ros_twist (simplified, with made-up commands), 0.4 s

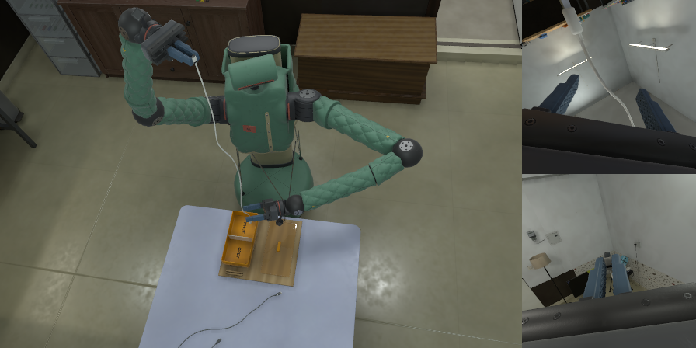R 643 -34 1180, 62 78 0, 78 -62 0, 11. L 646 -21 303, 22 -97 10, 80 23 56, 84. Base. Camera 1395 239 1889, -51 -11 -85, -3 99 -11

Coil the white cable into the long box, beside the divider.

right_twist: {linear: {x: 0.000, y: 0.000, z: 0.000}, angular: {x: 0.00, y: 0.00, z: 0.00}}
right_gripper: {position: 0.000}
left_twist: {linear: {x: 0.012, y: -0.048, z: 0.002}, angular: {x: 0.01, y: 0.00, z: -0.01}}
left_gripper: {position: 0.014}
cmd_vel: {linear: {x: 0.000, y: 0.000}, angular: {z: 0.000}}
